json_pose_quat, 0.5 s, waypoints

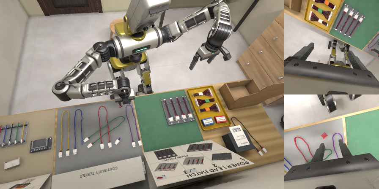R 319 -196 72, 0 0 -100, 22 98 0, 46. L 367 226 305, 0 0 -100, 0 -100 0, 110. Base. Camera 685 -325 914, -39 26 -88, 43 90 8
{"right": {"position": [0.319, -0.196, 0.072], "rotation": [0.000, -0.111, -0.994, -0.001], "gripper": 0.046}, "left": {"position": [0.367, 0.226, 0.305], "rotation": [0.001, 1.000, 0.000, 0.000], "gripper": 0.110}, "base": [0.000, 0.000, 0.000]}

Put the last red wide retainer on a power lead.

{"right": {"position": [0.305, -0.221, 0.034], "rotation": [-0.001, 0.119, -0.993, -0.001]}, "left": {"rotation": [0.000, 1.000, 0.000, 0.000]}}
